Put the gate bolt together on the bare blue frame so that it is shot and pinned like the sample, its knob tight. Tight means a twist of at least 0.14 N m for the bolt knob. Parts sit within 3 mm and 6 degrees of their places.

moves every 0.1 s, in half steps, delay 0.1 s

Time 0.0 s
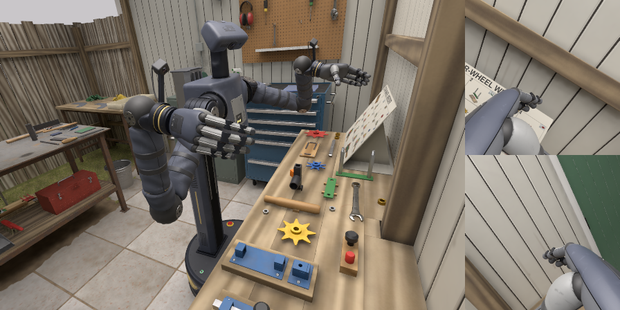C525 R501538361593533517523484404096t515488623i521606624m504606625r487607622l472604602e443606393 L608540479522538410403508479096t515512623i521394624m504394625r487393622l472396602e588582571

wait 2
Li501500500r500511501l500502501
Li502500500m501500500r500542494l502524507
Li502500500m502500500r502563467l506554496
Lr503549448l507560467
Ll504536455
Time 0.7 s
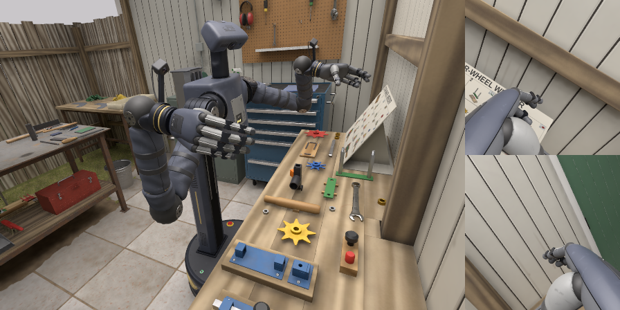C525 R501538361593533517523484404096t515488623i521606624m504606625r487607622l472604602e443606393 L608540479522538410403508479096t515512623i523395624m505394625r488440612l475426609e588582571

Ll501509466
Ll500499486
Lr500499495
Ll501499497
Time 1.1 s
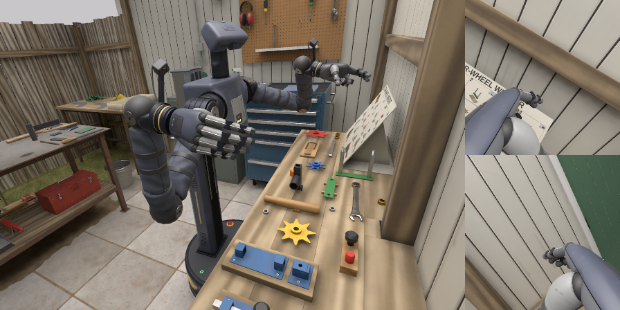C525 R501538361593533517523484404096t515488623i521606624m504606625r487607622l472604602e443606393 L608540479522538410403508479096t515512623i523394624m506394625r490461570l478462562e588582571

Ri501500500r500489501l500498501 Lr500500498
Ri502500500m501500500r500458494l502476507 Lr500500499
Rm502500500r502437467l506446496
Rm502500500r503452448l507440467
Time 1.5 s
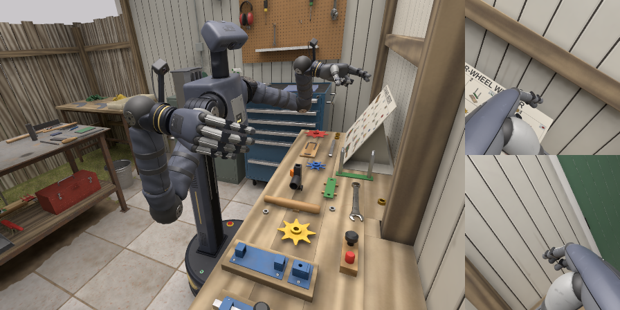C525 R501538361593533517523484404096t515488623i522605624m504606625r487588622l472596606e443606393 L608540479522538410403508479096t515512623i523394624m506394625r490460566l479461559e588582571

Ri501500500l505464455
Rl501491466
Rl500501485
Rt500501500i500499500m500499500r500500495 Lt500499500i500502500m500501500
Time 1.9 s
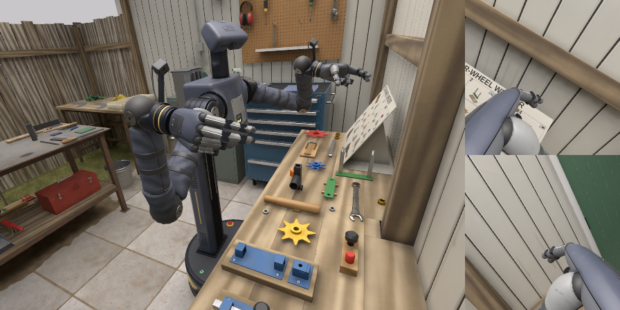C525 R501538361593533517523484404096t515488623i524605624m506606625r490540571l479538565e443606393 L608540479522538410403508479096t515512623i523394624m506394625r490460566l479461559e588582571

R504504501497500503500t500509501i500488501m500491500l500501498 L499500497501502496500t500491501i500512501m500509500
R511510504493500508500t500511501i500485501m500488500 L494500493505504491500t500488501i500515501m500512500
R524520509485498516500t500514501i500487500m500488500 L488500487511508483500t500486501i501513500m500512500
R537532514476496523500t500512500i500489500m500488500 L481500478514512473500t500489500i501512500m500512500
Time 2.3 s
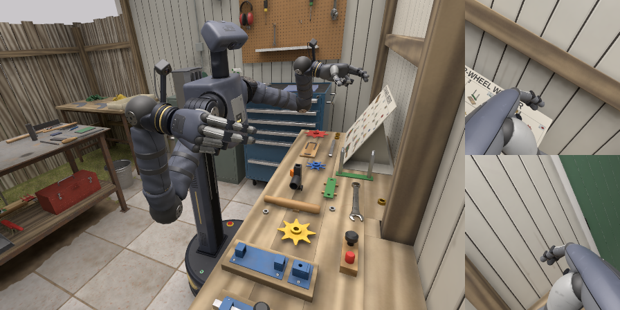C525 R502540361592536516523482404085t515496624i524594625m506598625r490540566l478539560e443606394 L607540478522538410403512481085t515504624i523406625m506402625r490460566l479461559e588582571

R549542518467494530500t500512500i500488500m500488500 L475502469520518465500t500488500i500505500m500512500
R558550522463494537500t500513500i500489500m500488500 L468502465524522458500t500494500i500505500m500505500
R564556524461492541500t500510500i500495500m500489500 L467500462526526454500t500495500m501505500
R565558526462490544500t500503500i500497500m500495500 L467500462528528455500t500496500i500503500m500502500
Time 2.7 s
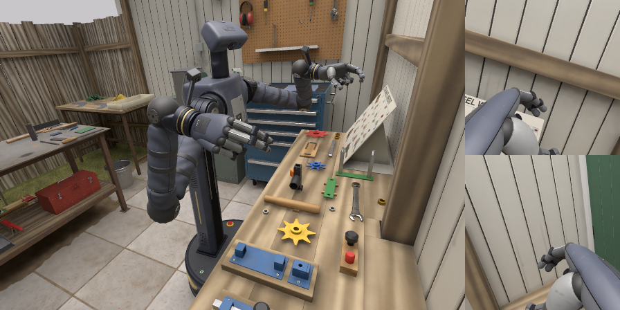C525 R512549365581558508532467411054t515511624i524579625m506583625r490540566l478539560e440606395 L602541472522546414407537496059t515490624i524416625m506416625r490460566l479461559e589580571

R565556526462488544500t500502500m500497500 L467502462527528457500t500489499i499506500m500506499r500499498l500500498e507472509
R566556525464486544500t500502500i500498500l501500499 L467502462525530456500t500498500i500502500m500502500r500499500l500501500
R566558525466484545500t500509499i500495499m500495499r500501498l501500498 L468502460526532459500t500503500i500499500m501500500r500500501l500500501
R567558525468484546500t500502500i500498500m500498500r500501500l501500500 L468500460526532459500m500498500
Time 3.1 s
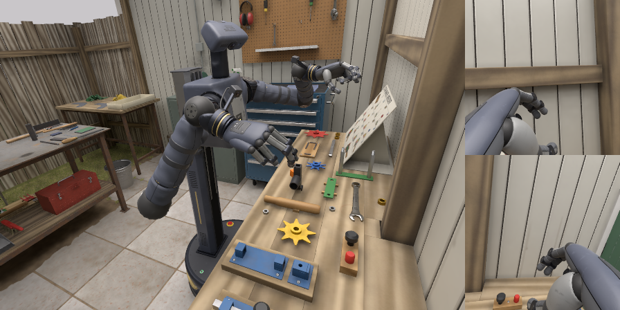C525 R525562370558581495553458426045t515517624i524576625m506576625r490540566l479539560e436599391 L595541464522556420427564525047t515483624i523422625m506420625r490459565l479461558e590575573

R564554524471486543500t500499500i500501500m500501500r500500501l500500501 L468500460525534460500i500498500m500499500
R554548520477486538500 L467502462525536460500
R541536515482490530500 L467500462525538460500
R526524510489494519500 L465500461525538462500
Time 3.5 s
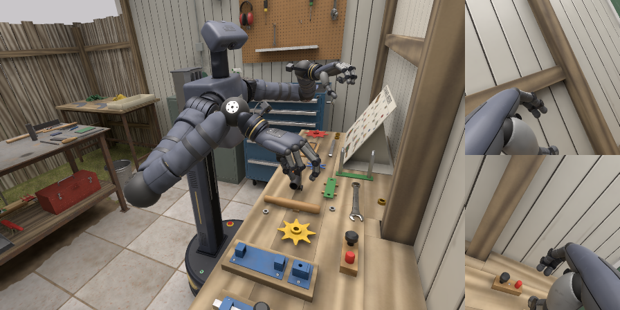C525 R537575374531593481573464442042t515519624i524575625m506576625r490540566l479539560e436579380 L588542455521565427458573553054t515488624i524419625m506419625r490460566l479461560e592567572

R513512505494496511500 L465502461526538465500
R504504501 L465502461526540465500
L468504460525542467500
R500500500 L469508463525542467500
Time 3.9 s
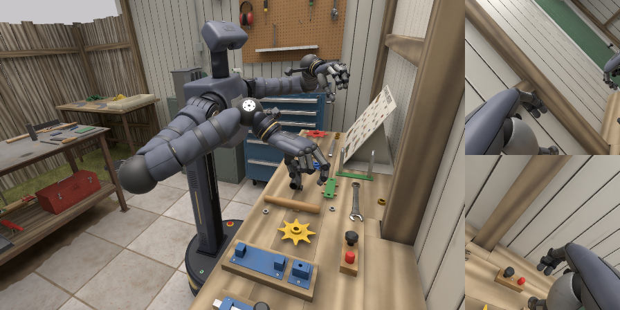C525 R541578376522595476578468447043t515518624i524575625m506576625r490540566l479539560e438568377 L581543447520573435497567574054t515488624i524419625m506419625r490460566l479461560e594554568

L470514465525544467500
L472522466525544469500
L475528469526546471500
L478534473525546473500
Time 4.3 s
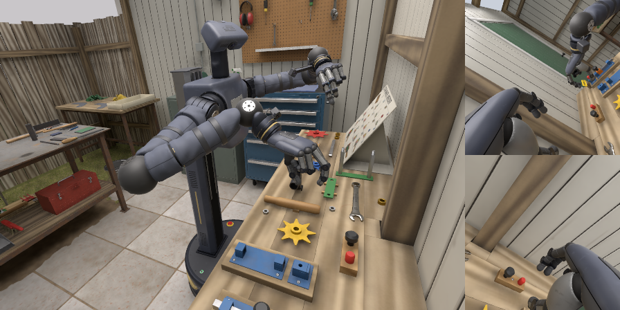C525 R541578376522594476578468446043t515518624i524575625m506576625r490540566l479539560e438568377 L575546439519580443536548580054t515488624i524419625m506419625r490460566l479461560e594544559

L482538478525548473500
L487544484525548473500
L491546490524548475500
L494548493524550477500
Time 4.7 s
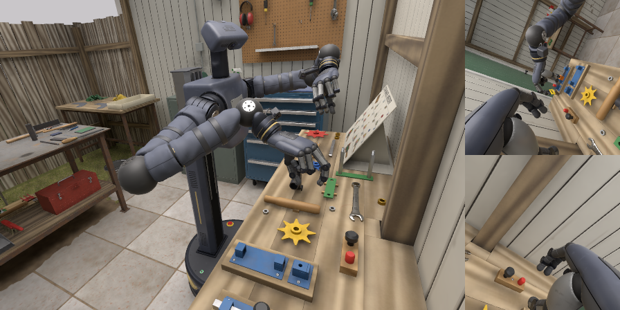C525 R541578376522594476578468446043t515518624i524575625m506576625r490540566l479539560e438568377 L571555435517587453570523568054t515488624i524419625m506419625r490460566l479461560e593545545

L498550495523550479500
L500552496522548481500
L499562497521542484500e485506454
L498574499518534487500e488514463
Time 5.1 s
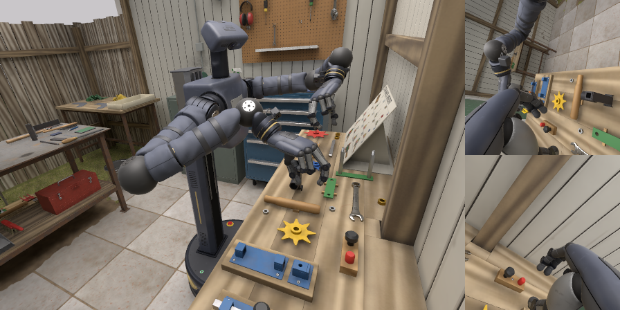C525 R541578376522594476578468446043t515518624i524575625m506576625r490540566l479539560e438568377 L570566434516592463592501540054t515488624i524419625m506419625r490460566l479461560e591547532

Re496494500 L500578500510522491500e492528480
L502576501504512495500e500538494
L501564503503506499500e502530501
L499546502e501520503
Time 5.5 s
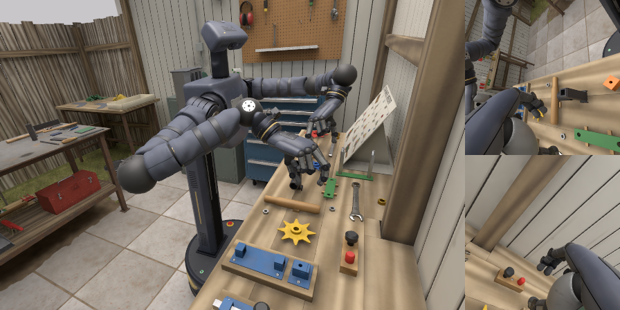C525 R541578375522594476578468446043t515518624i524575625m506576625r490540566l479539560e438567377 L570582434515593468597492522054t515488624i524419625m506419625r490460566l479461560e590552527

L500524500e500516504
Le500508500
L500500500
hold
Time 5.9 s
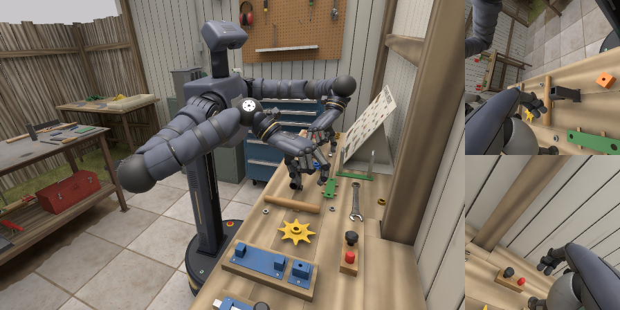C525 R541578375522594476578468446043t515518624i524575625m506576625r490540566l479539560e438567377 L570589434515594468597492521054t515488624i524419625m506419625r490460566l479461560e590556527

hold
hold
B498500501
B489500508
B475500521
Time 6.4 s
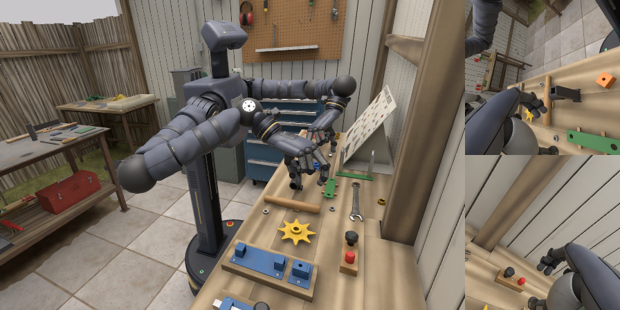C525 R541579376522595476578468446043t515518624i524575625m506576625r490540566l479539560e438567377 L570589434515594469597492521054t515488624i524419625m506419625r490460566l479461560e589556527

R496496505 B460499534
L493494508 B450498541
B449498541
B455498535
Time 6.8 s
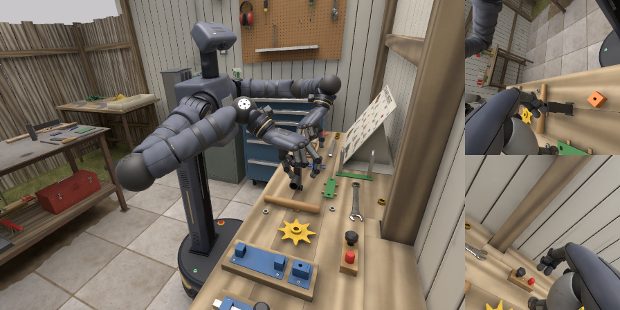C525 R538579387524595478583468453043t515518624i524575625m506576625r490540566l479539560e435567379 L562589448518594470595492530054t515488624i524419625m506419625r490460566l479461560e573556543

B468499525
B484500512
R506504496 L506504496
hold
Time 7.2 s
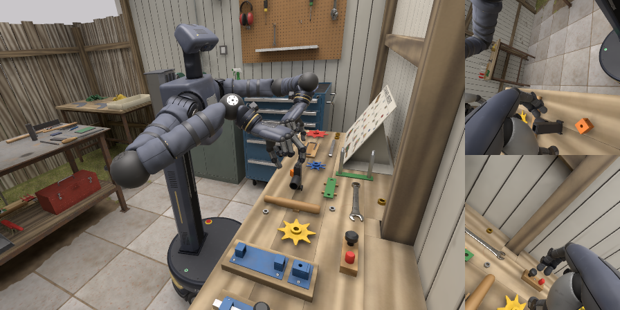C525 R533578398526594480586468460043t515518624i524575625m506576625r490540566l479539560e432567381 L552588460520594471592491537054t515488624i524419625m506419625r490460566l479461560e557556556

hold
hold
hold
hold
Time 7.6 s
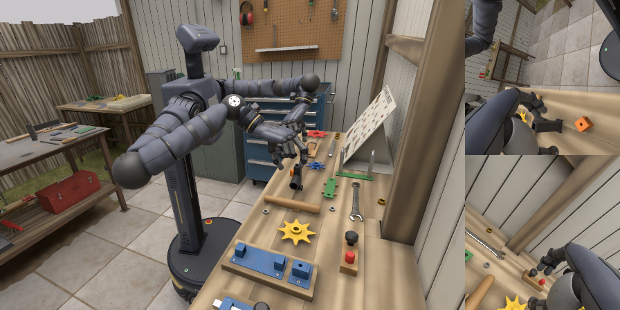C525 R534579397526595480586468460043t515518624i524575625m506576625r490540566l479539560e432567381 L553589460520594471593492537054t515488624i524419625m506419625r490460566l479461560e557556555

hold
L503506499503500503500
L501514498509500505500
L500526496517500511500
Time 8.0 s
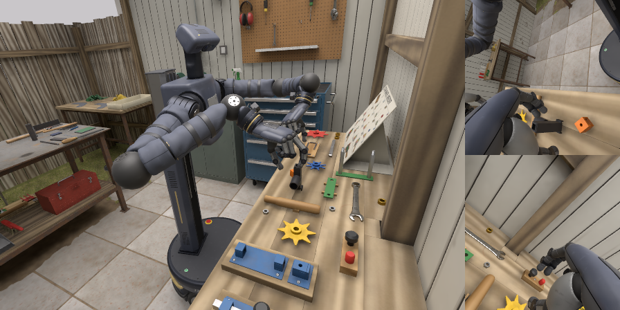C525 R534578397526595480586468460043t515518624i524575625m506576625r490540566l479539560e432567381 L553589460519594472593492537054t515488624i524419625m506419625r490460566l479461560e557556555

R498500499 L502538494523498517500
R498500499 L505554493527498519500e485508449
L504564495527500519500e482506446
L501560496522500515500e481512452
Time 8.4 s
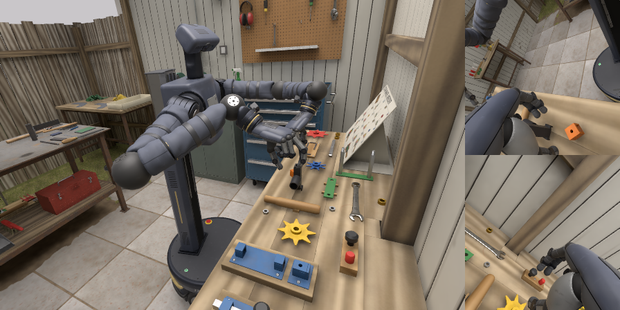C525 R534579397526595480586468460043t515518624i524575625m506576625r490540566l479539560e432568382 L553597459508599488593497537054t515488624i524419625m506419625r490460566l479461560e555558546

L501554498514500509500e486516469
L500540500507500505500
R500498500 L502526501
hold
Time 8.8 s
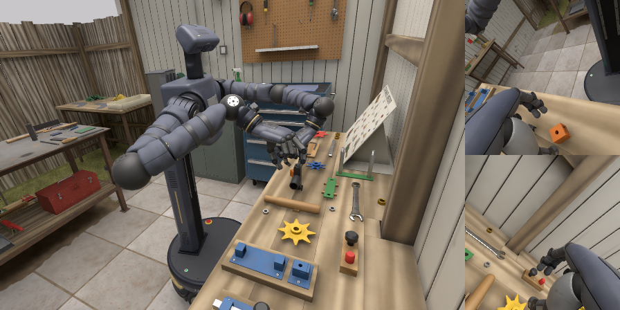C525 R534579398526595480586468460043t515518624i524575625m506576625r490540566l479539560e432568382 L553609459500600499593500536054t515488624i524419625m506419625r490460566l479461560e552561538

L500504500
hold
hold
L500504500t500494500i500505500m500505500
L498510499
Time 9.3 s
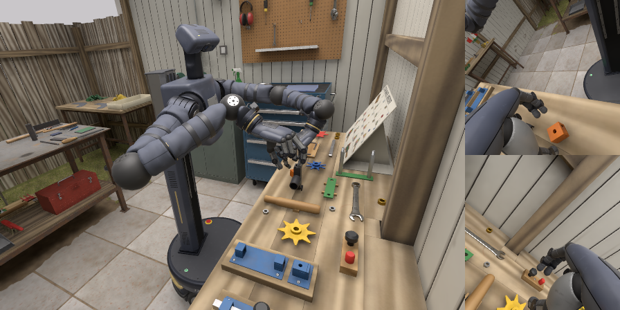C525 R534578397526594480586468460043t515518624i524575625m506576625r490540566l479539560e432568382 L553611459500600499593500536054t515488624i524419625m506419625r490460566l479461560e551561538

L496520500i500505500m500505500
L496528500t500496500i500505500m500505500
L498532499t500496500i500505500m500505500
L500530500i500505500m500505500
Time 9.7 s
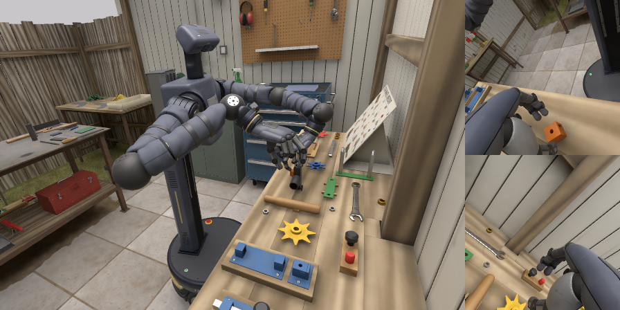C525 R534578397526594480586468460043t515518624i524575625m506576625r490540566l479539560e432568382 L553615459500600499593500536041t515482624i524425625m506425625r490460566l479461560e551564538

L500522500t500496500i500505500m500505500
L500514500t500496500i500505500m500505500
Lt500496500i500505500m500505500
Lt500496500i500505500m500505500
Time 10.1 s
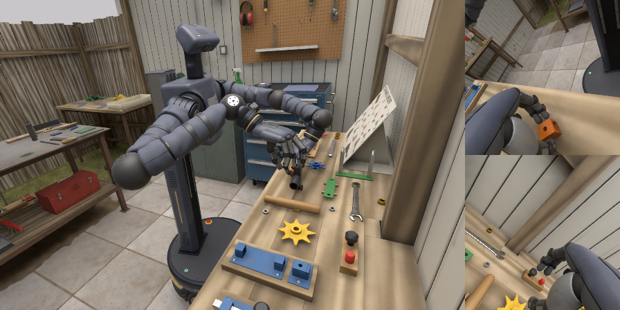C525 R534578397526595480586468460043t515518624i524575625m506576625r490540566l479539560e432568382 L553620459500600499593500536030t515477624i524432625m506432625r490460566l479461560e550567538

Lt500496500i500505500m500505500
Lt500496500i500505500m500505500
L499500502t500497499i500501499m500501499
Lt501490497i499504498m500503498r500500498l500500498
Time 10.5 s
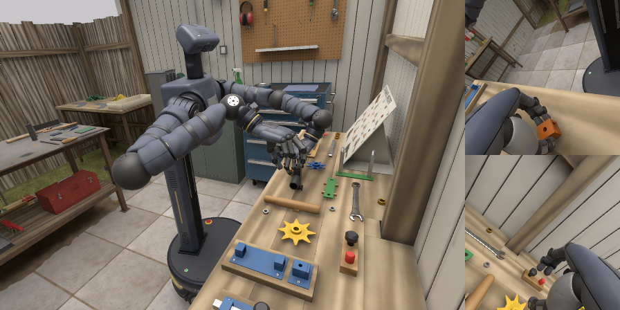C525 R534578397526594480586468460043t515518624i524575625m506576625r490540566l479539560e432568382 L553620459500600499593500536022t515474625i524437626m506437626r490460566l479461560e550567538

Lt501482495i499507498m499506497r500500497
Lt501481495i499509498m499508497r500500497l501500497
Lm500509497r500500497
Li498510497r500500497l501500498
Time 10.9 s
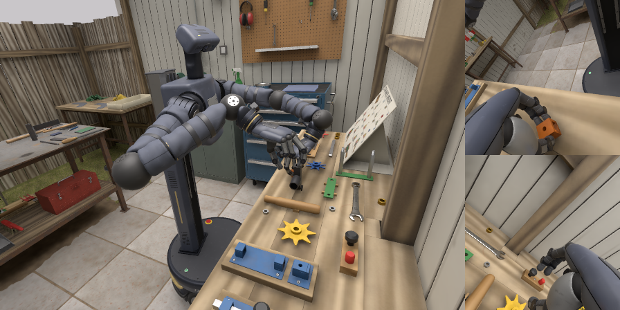C525 R534578397526595480586468460043t515518624i524575625m506576625r490540566l479539560e432568382 L553620459500600499593500536020t515472624i524437625m506437625r490460564l479461557e551567538

Lr500500497l500500498
Re506518502 Lt502482495r500500497l500500498
Re511536504
R500500500501500498500e516548508 Li499509497r500499497l500499498
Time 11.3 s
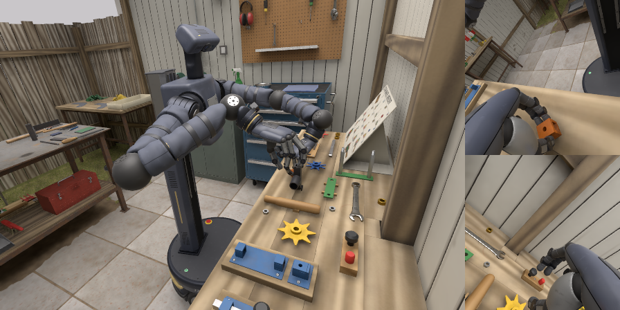C525 R534578397526595480586468460043t515518624i524575625m506576625r490540566l479539560e433569382 L553620459500600499593500536020t515472624i523437625m507437625r491460560l479460555e551567538

Re524554511
Re531562514
Re538568518 Lr499499499l500499498
Re545570523
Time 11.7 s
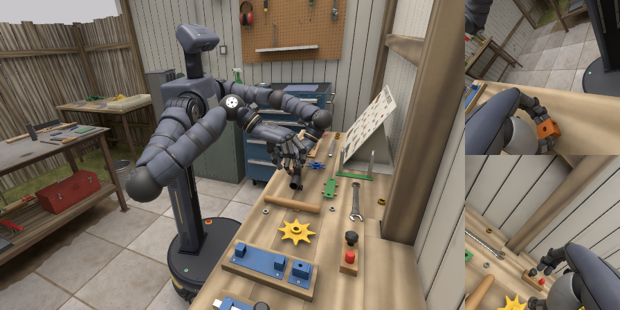C525 R534578397527594480586468460043t515518624i524575625m506576625r490540566l479539560e437581384 L553620459500600499593500536020t515472624i524438625m507437625r491459558l479459553e551567538

Re550566527
Re553564530 Lr500499499
R500498500e558562534
Re560558540
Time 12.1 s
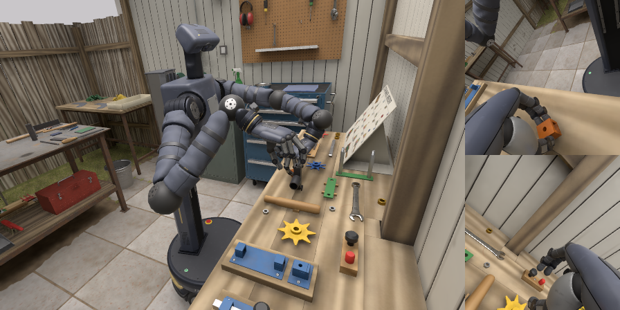C525 R534578397526594480586468460043t515518624i524575625m506576625r490540566l479539560e448596390 L553620459500600499593500536020t515472624i524438625m507437625r490458557l478459551e551567538

Re551544536
hold
hold
hold
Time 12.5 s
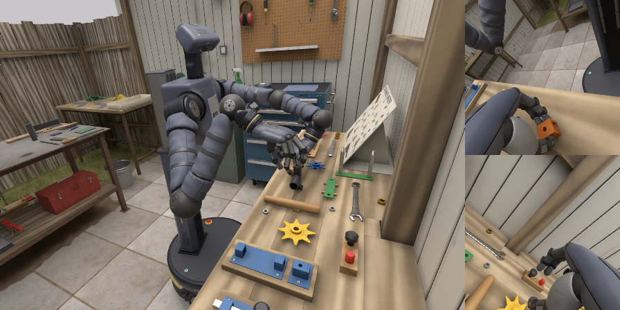C525 R534578397526594481586468460043t515518624i524575625m506576625r490540566l479539560e457605397 L553620459500600499593500536020t515472624i524438625m507437625r490458556l478459551e551567538

R499488502 L500490500
R499474502e502470477 L500476500
R500452500e497434456 L500454500500498500500
R501432503e494402442 L499436502500496500500
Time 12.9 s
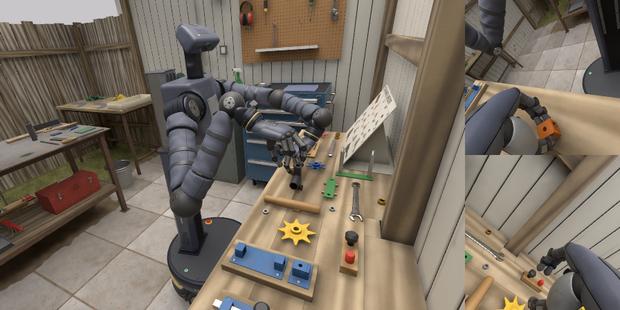C525 R534576397526594480586468460043t515518624i524575625m506576625r490540566l479539560e458602394 L553618459500600499593500536020t515472624i524438625m507437625r490458556l478459551e551566538

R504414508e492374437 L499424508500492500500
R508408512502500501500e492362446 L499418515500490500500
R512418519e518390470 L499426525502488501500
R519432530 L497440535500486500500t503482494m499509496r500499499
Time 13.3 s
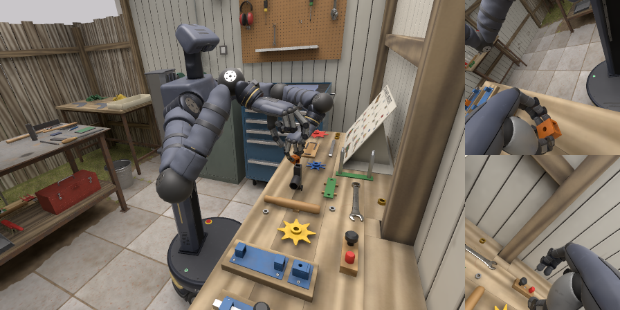C525 R535559399526595480586468460043t515518624i524575625m506576625r490540566l479539560e456577382 L553602460500600499591500541020t515472624i524438625m507437625r490458556l478459551e553558542

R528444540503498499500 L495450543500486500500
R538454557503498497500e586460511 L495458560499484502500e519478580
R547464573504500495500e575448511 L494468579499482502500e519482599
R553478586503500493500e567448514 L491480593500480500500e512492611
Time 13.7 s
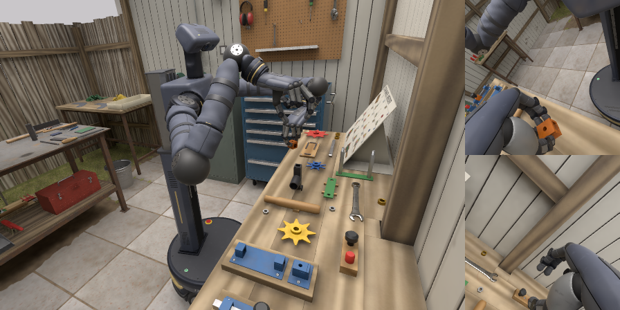C525 R541547407526595482586469460043t515518624i524575625m506576625r490540566l479539560e471566382 L551591470500600500586500551020t516472624i524437625m506437625r490457556l478459551e557552555

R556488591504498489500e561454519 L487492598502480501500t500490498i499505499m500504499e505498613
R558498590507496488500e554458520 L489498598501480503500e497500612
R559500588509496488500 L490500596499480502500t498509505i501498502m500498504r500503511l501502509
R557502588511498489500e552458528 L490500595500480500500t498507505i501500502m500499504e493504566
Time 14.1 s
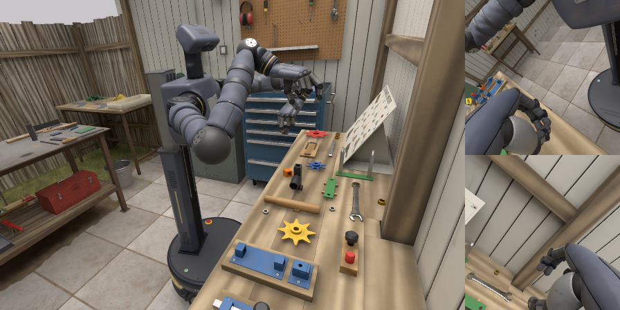C525 R553543426533593486584464459043t515518624i524575625m506576625r490540566l479539560e485555386 L549588490500600500577500563000t517456620i522445624m506446622r490457556l478459551e558551579

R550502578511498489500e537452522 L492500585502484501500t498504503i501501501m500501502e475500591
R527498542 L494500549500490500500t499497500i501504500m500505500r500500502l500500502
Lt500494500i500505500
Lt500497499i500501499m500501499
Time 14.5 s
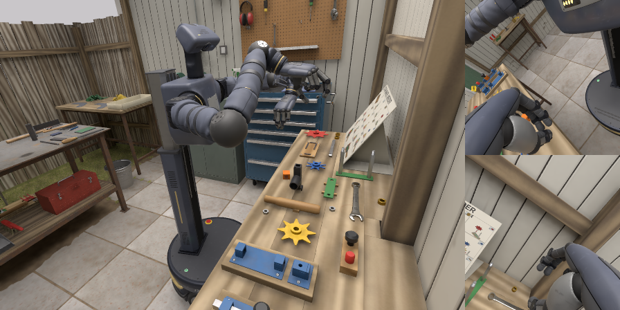C525 R563543442539592492582461458043t515518624i524575625m506576625r490540566l479539560e495548391 L547588507501600499569500572000t515461624i524446625m506447625r490460566l479461560e554551598

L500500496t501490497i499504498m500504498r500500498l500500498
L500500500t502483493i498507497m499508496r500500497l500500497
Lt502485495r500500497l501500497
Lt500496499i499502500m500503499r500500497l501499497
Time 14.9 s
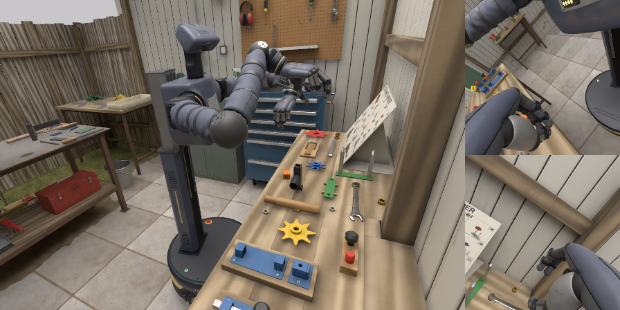C525 R563544441539592492582461458043t515518624i524575625m506576625r490540566l479539560e494548391 L547588506500600500570500572000t515456623i523448625m506449625r490460564l479461558e554551598

Lt500499500i500501500m501501500r500500497
Lr500500497l500500498
R497500497 L500500496t500500499i500499500m500499500r500500499
R495500492 L501500492t500512501i501488501m500487501r500500502l500500501
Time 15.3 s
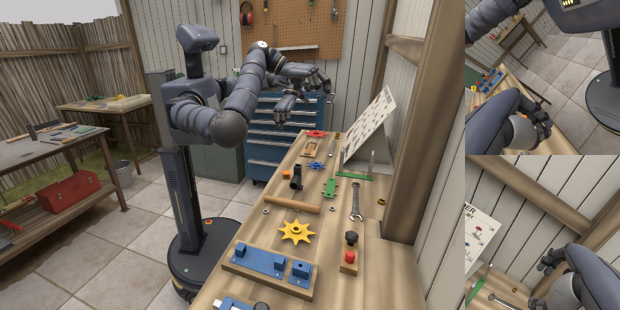C525 R563544441539592492582461458043t515518624i524575625m506576625r490540566l479539560e494548391 L547588506500600500570500572000t515457624i524448625m507449625r490460561l479460555e554551598

R489504479 L501502481t500523501i501480501m500474501l500501504
R482508463 L499504468t500528500i500475500m500473500
R475508448 L498506454i499482499r500500502l500500504
R468510437 L499506446r500500502l500500502
